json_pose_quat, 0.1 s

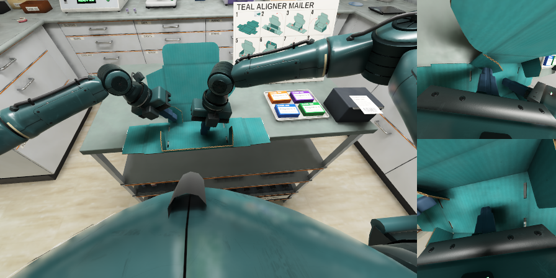R 471 -24 895, 8 23 -97, 3 -97 -23, 0. L 519 77 923, 21 -51 -84, -13 -86 49, 0. Base. Head -5 52. Camera 102 -7 1321, 62 -5 -79, -9 -100 0
{"right": {"position": [0.471, -0.024, 0.895], "rotation": [0.114, -0.993, -0.010, -0.041], "gripper": 0.000}, "left": {"position": [0.519, 0.077, 0.923], "rotation": [0.260, 0.958, -0.034, 0.119], "gripper": 0.000}, "base": [0.000, 0.000, 0.000], "head": [-0.089, 0.907]}

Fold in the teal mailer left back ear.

{"right": {"position": [0.471, -0.026, 0.881], "rotation": [0.111, -0.993, -0.010, -0.038]}, "left": {"position": [0.528, 0.069, 0.917], "rotation": [0.260, 0.958, -0.034, 0.118]}, "head": [-0.088, 0.906]}
